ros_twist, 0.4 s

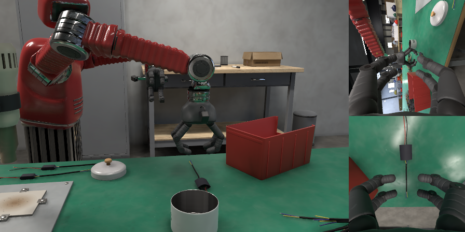R 540 -590 73, 0 0 -100, -100 -2 0, 41, tips 18 -29 130, 18 29 130, -18 29 130, -18 -29 130. L 451 -328 211, -1 -97 -23, 0 23 -97, 42, tips 18 29 146, 18 -29 146, -18 -29 146, -18 29 146. Camera 373 -1351 366, 13 96 -23, 99 -13 0

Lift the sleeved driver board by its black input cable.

right_twist: {linear: {x: -0.001, y: 0.000, z: -0.016}, angular: {x: 0.00, y: 0.00, z: 0.00}}
right_gripper: {position: 0.038}
right_thumb: {thumb_x: 0.000, thumb_y: 0.009, thumb_z: 0.000}
right_index: {index_x: 0.000, index_y: -0.003, index_z: 0.000}
right_middle: {middle_x: 0.000, middle_y: -0.003, middle_z: 0.000}
right_ring: {ring_x: 0.000, ring_y: 0.003, ring_z: 0.000}
left_twist: {linear: {x: 0.000, y: 0.000, z: 0.000}, angular: {x: 0.00, y: 0.00, z: 0.00}}
left_gripper: {position: 0.042}
left_thumb: {thumb_x: 0.000, thumb_y: 0.000, thumb_z: 0.000}
left_index: {index_x: 0.000, index_y: 0.000, index_z: 0.000}
left_middle: {middle_x: 0.000, middle_y: 0.000, middle_z: 0.000}
left_ring: {ring_x: 0.000, ring_y: 0.000, ring_z: 0.000}
